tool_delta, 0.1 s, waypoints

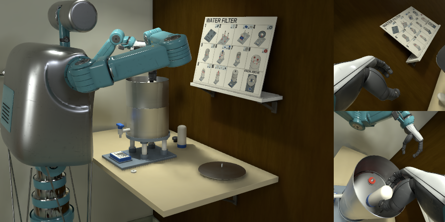R -62 269 1680, 0 100 0, 3 0 100, 46, tips 15 16 124, 24 77 125, 6 78 125. L -53 206 1925, 50 87 2, -87 50 -4, 46, tips 15 -16 124, 24 -77 125, 6 -78 126. Base. Camera 618, 0 23 97, 100 -1 0

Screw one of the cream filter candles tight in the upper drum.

R501500501500500500494t500505500i500495500m500496500 L500500501500500500501t500500500i500501500 B501500500
